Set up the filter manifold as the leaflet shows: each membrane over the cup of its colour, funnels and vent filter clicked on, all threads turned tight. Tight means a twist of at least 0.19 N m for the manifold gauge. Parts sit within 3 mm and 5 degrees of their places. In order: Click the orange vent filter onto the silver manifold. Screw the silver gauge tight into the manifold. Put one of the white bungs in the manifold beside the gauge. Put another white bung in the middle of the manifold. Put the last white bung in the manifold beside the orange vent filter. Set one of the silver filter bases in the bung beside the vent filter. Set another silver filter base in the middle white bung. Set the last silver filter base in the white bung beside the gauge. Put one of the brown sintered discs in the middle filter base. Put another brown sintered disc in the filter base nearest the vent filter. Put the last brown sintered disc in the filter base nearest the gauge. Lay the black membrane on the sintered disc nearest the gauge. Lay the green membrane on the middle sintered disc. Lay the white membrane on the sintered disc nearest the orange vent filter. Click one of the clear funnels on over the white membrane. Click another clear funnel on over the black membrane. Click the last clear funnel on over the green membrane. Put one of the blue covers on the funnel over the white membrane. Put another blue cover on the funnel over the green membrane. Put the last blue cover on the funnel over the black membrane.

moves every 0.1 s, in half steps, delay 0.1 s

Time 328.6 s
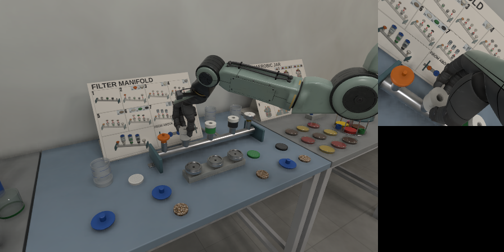C525 R496588429500600501451499587035t517525649i532580650m507579648r487552567e593536367

Ri500500499
R502496499t500498499i500502499m500502499
R502492499t501496500i499507500m500506500r500499503
R500480500t502494500i499512500m501512501r500499506
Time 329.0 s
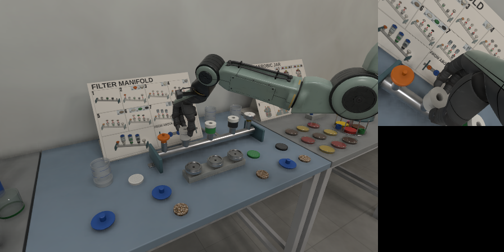C525 R497588429500600500450500587039t517524649i533583650m507582649r487552567e593536367

R501464497t502493500i498513500m501514501r500499506
R503448489t501492500i499511500m501513501r500499507
R506442475500502500500t501494500r500499506
R513464448m500503500r500498505
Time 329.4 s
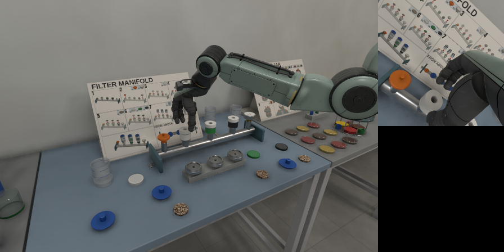C525 R497580427500600500450500587062t519516648i531597650m508597649r487550574e593536367

R520496420
R523522411
R524534416
R521542427
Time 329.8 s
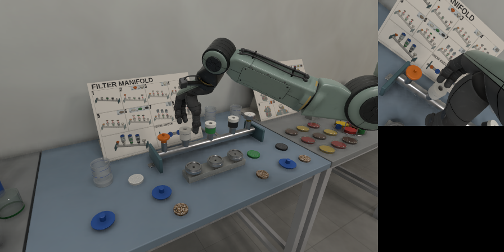C525 R501577413500600501451499587068t519512649i531599650m508600649r487548579e598540360

R517544439
R511538453
R506528468
R504516484
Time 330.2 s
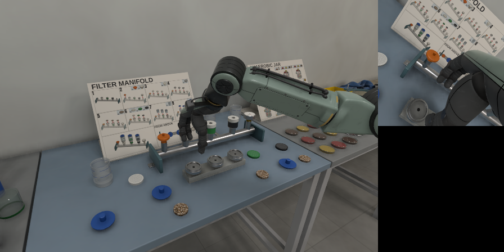C525 R504586399500600501451499587068t519512649i531599650m508600649r487548579e605543354

R501506495498502501500
hold
hold
R498528501
